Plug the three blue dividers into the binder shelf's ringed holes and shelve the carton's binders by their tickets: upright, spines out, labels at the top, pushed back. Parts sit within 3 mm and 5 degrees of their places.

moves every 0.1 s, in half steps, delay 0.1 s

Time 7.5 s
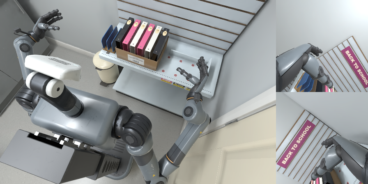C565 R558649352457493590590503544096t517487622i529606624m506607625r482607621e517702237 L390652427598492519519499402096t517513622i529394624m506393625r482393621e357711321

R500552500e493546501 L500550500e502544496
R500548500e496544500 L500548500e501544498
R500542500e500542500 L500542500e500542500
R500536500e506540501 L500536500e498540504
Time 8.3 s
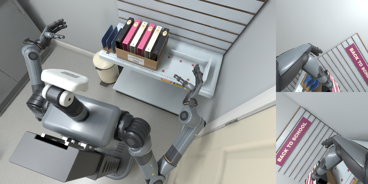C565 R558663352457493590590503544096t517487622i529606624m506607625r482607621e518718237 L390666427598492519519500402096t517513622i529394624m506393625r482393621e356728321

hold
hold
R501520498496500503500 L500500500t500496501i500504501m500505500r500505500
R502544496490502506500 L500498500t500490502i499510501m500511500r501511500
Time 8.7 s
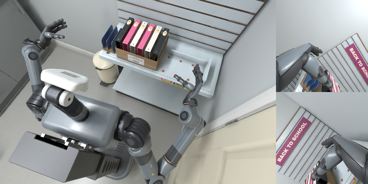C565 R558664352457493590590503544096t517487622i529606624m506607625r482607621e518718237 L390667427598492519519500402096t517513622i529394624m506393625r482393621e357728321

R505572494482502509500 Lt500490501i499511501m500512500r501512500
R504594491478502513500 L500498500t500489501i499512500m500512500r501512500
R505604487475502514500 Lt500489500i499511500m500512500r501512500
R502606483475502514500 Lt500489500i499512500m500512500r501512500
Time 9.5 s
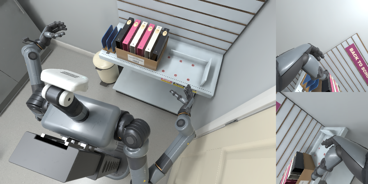C565 R558704346459513590587534535096t517487622i529606623m506607625r482607621e503713228 L390666427598492519519500402047t517487624i526423625m506423625r485423621e356727322

R491606473480502517500 Lt500491500i499513500m500512500r501512500
R488606474482502518500 Lt500490500i499506500m500505500r500505500
R485606477484502519500 Lt500489500i500505500m500505500r500505500
R483606480484500519500 Lt500496499i500504499m500503499r500503500
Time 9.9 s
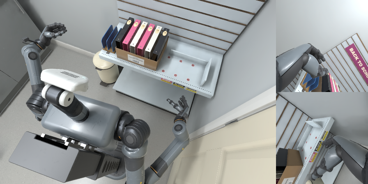C565 R556727340458519589582549528096t517487622i529606623m506607625r482607621e496711226 L390666427598492519519500402024t517475624i525436625m506434625r486435621e356727322

R479606487486500520500 Lt501486496i499511497m500507498
R475606492487500521500e489514512 Lt500497500i500501500m500502500
R469606500488498519500e491518518 Lt501490498i500504499m500502500
R463604506489496517500e496520521 Lt499505501i500495501m500498501
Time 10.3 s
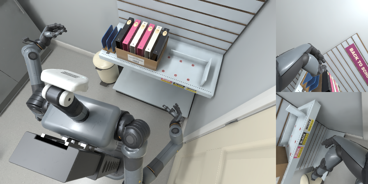C565 R551750338455521587574563523096t517487622i529606623m506607625r482607621e493712227 L390666427598492519519499402009t517466622i525442624m506439624r486438621e356728322

R459600515491496518500e509518518 Lt499503501
R454598520492494521500e524514514
R450592524493492519500e524518519
R446584527494492517500
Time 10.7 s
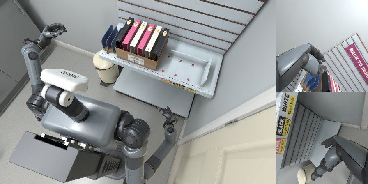C565 R541771341449519584563575522096t517487622i529606623m506607625r482607621e495716231 L390666427598492519519500402014t517468623i525438624m506438624r486438621e356727322

R455564522494494513500
R470542516496496507500
R485522508498498504500
R495506502
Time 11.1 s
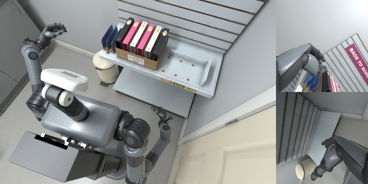C565 R533783345444516581556580523096t517487622i529606623m506607625r482607621e496721236 L390666427598492519519499402014t517469624i525438624m506438624r486438621e356728322

hold
hold
B500500499
B500500492
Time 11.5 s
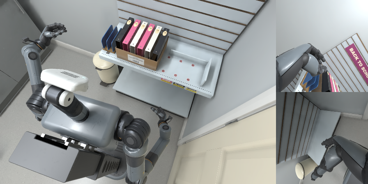C565 R532784345444516581555580522096t517487622i529606623m506607625r482607621e496721236 L390666427598492519519500402014t517469624i525438624m506438624r486438621e356728322

B500500479
L502500501 B500500463
R503500499 B500500449
L504500500 B500500439
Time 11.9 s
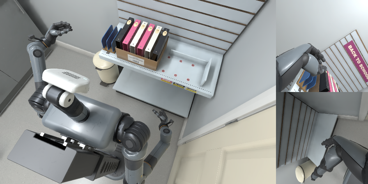C565 R537784339450517585557580518096t517487622i529606623m506607625r482607621e494721233 L401666430599492512512499401014t517469624i525438624m506438624r486438621e359728326

R501500498 B500500431
B500500427
B501500425
R501500498 B501500427
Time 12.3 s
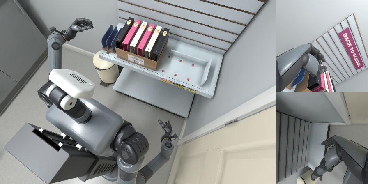C565 R546784317468517593559580506096t517487622i529606623m506607625r482607621e483721223 L432666435599492492492500400014t517469624i525438624m506438624r486438621e369728341

L502500501 B500500432
B500500441
L498498499 B500500452
R499500502 B500500465
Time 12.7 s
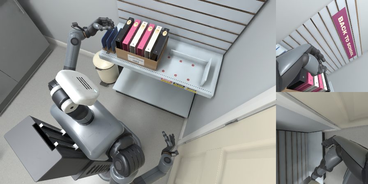C565 R551784296487516598560580495096t517487622i529606623m506607625r482607621e470721216 L462666433596492473473500404014t517469624i525438624m506438624r486438621e382728354

L497500501 B500500480
L496500500
R501500503 L496500500
hold
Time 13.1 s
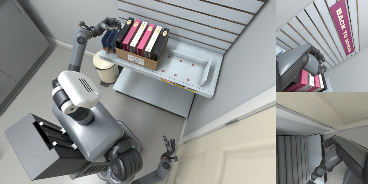C565 R551784290492516598559580491096t517487622i529606623m506607625r482607621e465721214 L469666432594492468468500405014t517469624i525438624m506438624r486438621e387728358

R499500502
hold
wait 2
L500500500502500501500
L499504502506500505500
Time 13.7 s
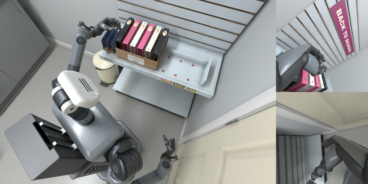C565 R551784291492516598559580492096t517487622i529606623m506607625r482607621e466721214 L468666432594492468468500405014t517469624i525438624m506438624r486438621e387728358

L498510504514502512500e483488512
L496514507522504518500e470480519
L495518511530506524500e463470524
L494522513539508529500e458462530
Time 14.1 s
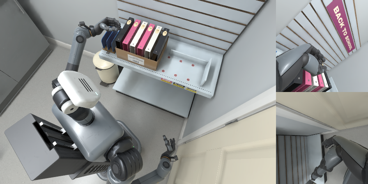C565 R551784291492516598559580492096t517487622i529606623m506607625r482607621e466721214 L468668433594502467466506406014t517469624i525438624m506438624r486438621e383725360

L490524515546510532500e452454534
L485524517552514535500e450444537
L481520520557516538500e449434539
L478516522561520540500e451424540
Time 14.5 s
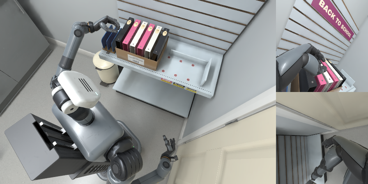C565 R551784291492516598559580492096t517487622i529606623m506607625r482607621e466721214 L466675436587535466455527415014t517469624i525438624m506438624r486438621e374716367

L477510524563524539500e455416540
L476502526564528537500e461410538
L476498526564530537500e468406537
L478490525563532534500e474406534
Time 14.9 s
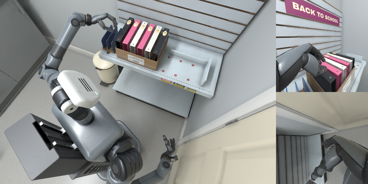C565 R551784291492516598559580492096t517487622i529606623m506607625r482607621e466721214 L460679441567571477432545442014t517469624i525438624m506438624r486438621e364698376

L484482523561534531500e483408529
L489476521556534526500e493410528
L495474518551534523500e499412524
L499474515546532521500e505426521
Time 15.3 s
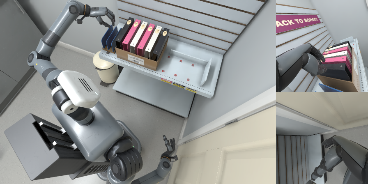C565 R551784291492516598559580492096t517487622i529606623m506607625r482607621e466721214 L456676447545589500412545483014t517469624i525438624m506438624r486438621e360678382

L504474513541528516500e506438514
L506476510532524512500e507444513
L505482507524520510500e509458509
L504488504517514506500e506470505
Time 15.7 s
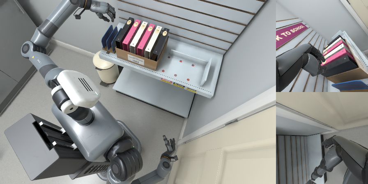C565 R551784291492517598559580492096t517487622i529606623m506607625r482607621e466721214 L456671451536592518407534514014t517469624i525438624m506438624r486438621e362664386

L504492502510508503500
hold
hold
L497504501
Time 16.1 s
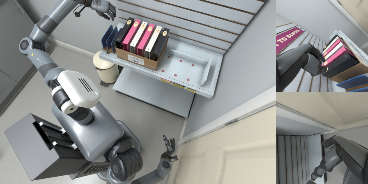C565 R551784291492516598559580492096t517487622i529606623m506607625r482607621e466721214 L457669452535591524407529524014t517469624i525438624m506438624r486438621e363660387

L492516507499502502500
L482534513497506505500
L470558525496510507500
L459578533496512509500e510496512
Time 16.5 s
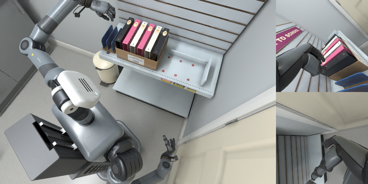C565 R551784291492516598559580492096t517487622i529606623m506607625r482607621e466721214 L455672453534592522407528525014t517469624i525438624m506438624r486438621e363660387

L455586536493514510500e515490514
L458582535493514510500e521492520
L459578533495514511500e526500524
L462574530496514509500e527508522
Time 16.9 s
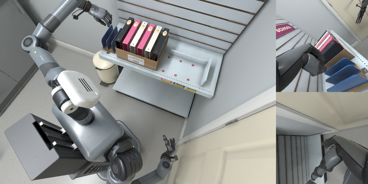C565 R551784291492516598559580492096t517487622i529606623m506607625r482607621e466721214 L446690460529595514409523533014t517469624i525438624m506438624r486438621e366660390

L468562524496510507500
L478544518496506507500
L486526511497504505500
L494512504
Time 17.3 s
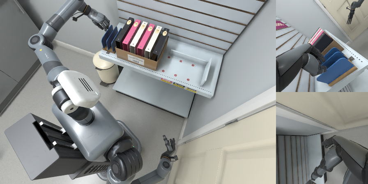C565 R551784291492517598559580492096t517487622i529606623m506607625r482607621e466721214 L439703465525596509410519540014t517469624i525438624m506438624r486438621e371663394

L497504501
L500502500
hold
hold
